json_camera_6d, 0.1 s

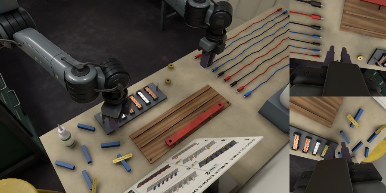R -92 86 698, -7 67 74, -27 70 -66, 22. L 249 -137 863, 0 60 80, -80 48 -36, 22. Base. Camera 710, 0 -60 -80
{"right": {"position": [-0.092, 0.086, 0.698], "rotation": [0.961, 0.242, -0.133, -0.268, 0.702, -0.660], "gripper": 0.022}, "left": {"position": [0.249, -0.137, 0.863], "rotation": [0.598, 0.637, -0.486, -0.801, 0.478, -0.360], "gripper": 0.022}, "base": [0.000, 0.000, 0.000]}

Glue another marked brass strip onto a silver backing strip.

{"right": {"position": [-0.080, 0.109, 0.682], "rotation": [0.996, 0.089, 0.033, -0.041, 0.719, -0.694], "gripper": 0.022}, "left": {"position": [0.249, -0.137, 0.863], "rotation": [0.598, 0.637, -0.486, -0.801, 0.478, -0.360], "gripper": 0.022}, "base": [0.000, 0.000, 0.000]}
